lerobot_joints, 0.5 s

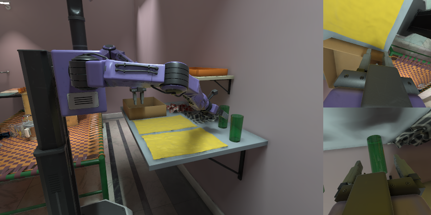R joints 89 29 65 77 -149 -33 -84, 739 -118 890, 83 22 -51, -25 97 0, 94. L joints 130 55 48 138 -57 -82 11, 347 180 934, 1 0 -100, -100 -8 -1, 35. Torso joints 738. Base. Camera 82 -882 1191, 36 90 -26, 93 -37 -1
{"right_j1.pos": 88.9, "right_j2.pos": 29.3, "right_j3.pos": 64.9, "right_j4.pos": 76.9, "right_j5.pos": -148.6, "right_j6.pos": -33.2, "right_j7.pos": -84.1, "right_grip.pos": 100, "left_j1.pos": 129.8, "left_j2.pos": 55.3, "left_j3.pos": 48.0, "left_j4.pos": 137.6, "left_j5.pos": -57.3, "left_j6.pos": -81.9, "left_j7.pos": 10.8, "left_grip.pos": 37, "t1.pos": 738.1, "forward.pos": 0.0, "left.pos": 0.0, "turn_left.pos": 0.0}

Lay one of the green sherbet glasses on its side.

{"right_j1.pos": 83.9, "right_j2.pos": 14.6, "right_j3.pos": 60.8, "right_j4.pos": 50.8, "right_j5.pos": -146.0, "right_j6.pos": -19.4, "right_j7.pos": -89.2, "right_grip.pos": 100, "left_j1.pos": 127.9, "left_j2.pos": 56.8, "left_j3.pos": 47.0, "left_j4.pos": 140.6, "left_j5.pos": -61.7, "left_j6.pos": -81.1, "left_j7.pos": 5.5, "left_grip.pos": 37, "t1.pos": 738.2, "forward.pos": -0.2, "left.pos": 0.0, "turn_left.pos": 0.0}
